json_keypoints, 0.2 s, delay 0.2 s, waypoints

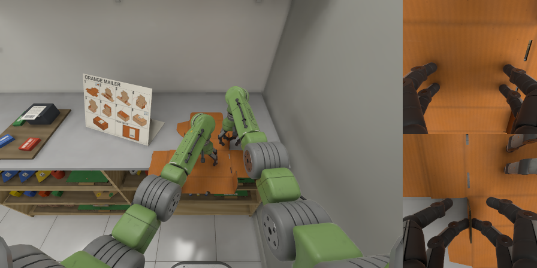R 653 -142 916, -8 1 -100, 1 100 1, 50, tips 18 -33 146, 18 33 146, -18 7 144, -18 -7 144. L 570 -5 867, 0 0 -100, 2 100 0, 101, tips 18 58 147, 18 -58 146, -18 -58 146, -18 58 147. Base. Head 0 48. Camera 109 1 1576, 67 0 -74, 0 -100 0
{"right": {"points": [662.5, -142.4, 1035.6, 652.9, -176.7, 915.8, 653.7, -106.5, 916.2], "thumb": [18.2, -33.1, 146.2], "index": [18.4, 33.1, 146.4], "middle": [-18.4, 6.6, 144.2], "ring": [-18.4, -7.0, 144.3]}, "left": {"points": [569.9, -5.6, 986.8, 571.6, 55.0, 866.9, 569.1, -65.8, 866.7], "thumb": [18.5, 58.4, 146.6], "index": [18.4, -58.4, 146.3], "middle": [-18.4, -58.4, 146.3], "ring": [-18.4, 58.2, 146.6]}, "base": [0.0, 0.0, 0.000], "head": [-0.002, 0.839]}

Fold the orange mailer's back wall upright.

{"right": {"points": [613.9, -141.2, 1034.4, 632.9, -176.8, 916.0, 633.6, -106.4, 915.9], "thumb": [18.2, -32.9, 146.2], "index": [18.4, 32.8, 146.3], "middle": [-18.4, -10.0, 135.2], "ring": [-18.4, 9.7, 135.4]}, "left": {"points": [568.2, -8.8, 970.5, 568.6, 56.4, 853.2, 567.5, -63.4, 847.9], "thumb": [18.4, 57.9, 147.2], "index": [18.4, -57.3, 148.4], "middle": [-18.4, -56.4, 147.7], "ring": [-18.4, 57.3, 146.8]}, "base": [-0.1, 0.0, 0.000], "head": [-0.006, 0.840]}
